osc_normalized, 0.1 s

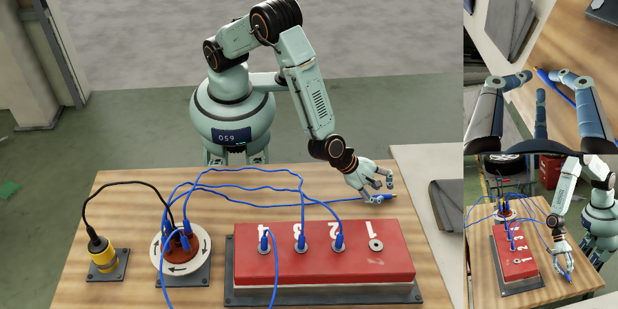R 397 453 44, -1 69 -72, 1 -72 -69, 32, tips 0 -24 146, 21 12 146, -21 12 146. Base. Camera 1177 102 960, -72 -7 -69, -3 100 -7

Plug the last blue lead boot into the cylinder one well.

[-0.022, 0.014, -0.044, 0.004, 0.013, -0.014, 0.60, 0.000, 0.015, -0.007, -0.022, -0.006, -0.006, 0.019, -0.006, -0.006, 0.000, 0.000, 0.000]
